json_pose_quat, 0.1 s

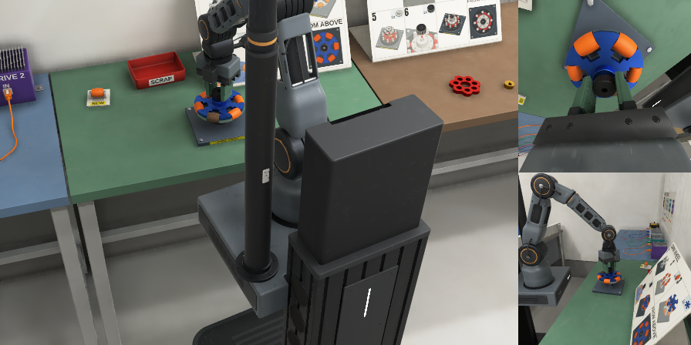R 433 21 105, 0 0 -100, -84 -54 0, 33. Base. Camera -918 626 1207, 65 -35 -68, -46 -89 2
{"arm": {"position": [0.433, 0.021, 0.105], "rotation": [0.001, 0.876, -0.482, 0.000], "gripper": 0.033}, "base": [0.000, 0.000, 0.000]}

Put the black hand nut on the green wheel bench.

{"arm": {"position": [0.433, 0.021, 0.107], "rotation": [0.000, 0.968, -0.252, 0.000], "gripper": 0.001}}
